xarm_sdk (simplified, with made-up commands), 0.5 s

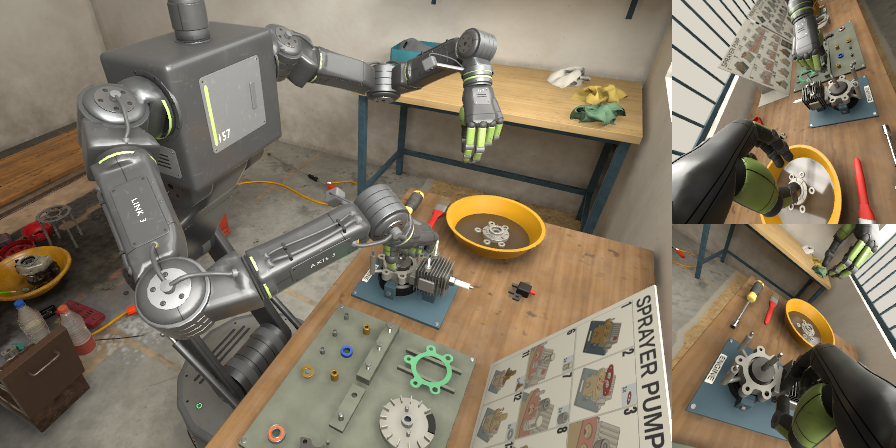R 468 -18 931, -1 5 -100, 17 98 5, 0, tips 18 36 106, 19 54 108, 6 45 62, -10 43 56, -22 42 51. L 493 281 1032, 2 -1 -100, -48 87 -1, 26, tips 15 -26 124, 23 -67 125, 6 -67 125, -10 -40 66, -21 -39 60. Base. Camera 662 -599 1476, -40 69 -60, 87 49 -2
right.set_servo_cartesian([467.6, -17.7, 930.6, 177.3, -1.0, 170.3])
right.set_gripper_position(0)
right.move_thumb(17.9, 35.6, 105.7)
right.move_index(18.8, 54.1, 108.0)
right.move_middle(6.4, 45.0, 62.2)
right.move_ring(-9.8, 43.3, 55.7)
right.move_little(-21.7, 41.7, 50.9)
left.set_servo_cartesian([493.3, 281.5, 1032.2, -179.2, 0.6, -151.0])
left.set_gripper_position(230)
left.move_thumb(15.3, -26.2, 124.1)
left.move_index(23.3, -67.3, 124.9)
left.move_middle(6.3, -67.2, 125.1)
left.move_ring(-10.2, -39.9, 66.0)
left.move_little(-21.2, -39.5, 59.6)
base.move(0.0, 0.0, 0.0)

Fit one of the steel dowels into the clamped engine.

right.set_servo_cartesian([459.4, 62.8, 905.1, 177.6, -1.0, 195.0])
right.move_thumb(18.2, 38.9, 104.2)
right.move_index(19.2, 50.2, 106.2)
right.move_ring(-10.0, 42.8, 55.9)
right.move_little(-21.1, 41.3, 51.2)
left.set_servo_cartesian([493.3, 282.1, 1032.0, -179.1, 0.6, -151.0])
left.set_gripper_position(231)
left.move_thumb(15.2, -25.7, 124.6)
left.move_index(23.3, -67.5, 124.9)
left.move_middle(6.3, -67.8, 125.1)
left.move_ring(-10.3, -40.1, 65.2)
left.move_little(-20.9, -39.5, 59.8)
base.move(0.0, 0.1, 0.0)
